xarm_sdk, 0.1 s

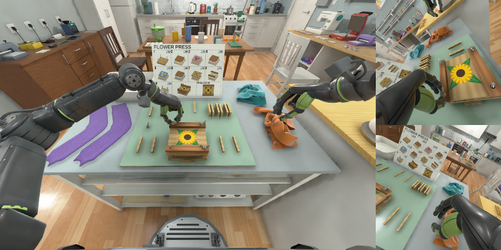R 417 -311 981, 0 26 -97, 100 1 0, 16, tips 15 31 124, 24 62 126, 6 62 125, -10 40 66, -22 39 59. L 481 62 893, -1 1 -100, -34 94 1, 17, tips 16 -30 125, 24 -63 126, 6 -62 126, -10 -42 63, -21 -39 58. Base. Head 0 46. Camera 102 -1 1256, 70 0 -72, 0 -100 0
right.set_servo_cartesian([417.4, -311.1, 981.3, -179.8, -14.9, 90.5])
right.set_gripper_position(140)
right.move_thumb(15.2, 31.4, 124.3)
right.move_index(23.6, 62.1, 125.6)
right.move_middle(6.1, 62.3, 125.3)
right.move_ring(-9.7, 40.4, 66.3)
right.move_little(-21.6, 39.3, 59.2)
left.set_servo_cartesian([480.8, 62.1, 893.5, 179.3, -0.1, -160.1])
left.set_gripper_position(153)
left.move_thumb(15.8, -30.1, 124.9)
left.move_index(23.6, -62.6, 126.0)
left.move_middle(6.0, -62.1, 125.5)
left.move_ring(-9.9, -41.9, 63.1)
left.move_little(-21.0, -38.7, 57.9)
base.move(0.0, 0.0, 0.0)
head.move(-0.1, 45.9)

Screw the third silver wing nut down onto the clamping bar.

right.set_servo_cartesian([417.3, -311.1, 981.2, -179.8, -14.9, 90.4])
right.move_thumb(15.7, 31.9, 124.4)
right.move_index(23.9, 62.7, 125.0)
right.move_middle(6.3, 62.5, 125.7)
right.move_ring(-9.7, 40.4, 66.6)
right.move_little(-21.4, 39.3, 59.2)
left.set_servo_cartesian([481.2, 59.3, 893.5, 179.7, -0.2, -184.8])
left.set_gripper_position(145)
left.move_thumb(14.8, -31.2, 124.7)
left.move_index(23.6, -62.0, 125.9)
left.move_middle(6.0, -62.2, 125.5)
left.move_ring(-9.9, -41.0, 64.0)
left.move_little(-20.8, -38.7, 58.5)
base.move(-0.1, -0.2, 0.0)
head.move(0.0, 45.9)
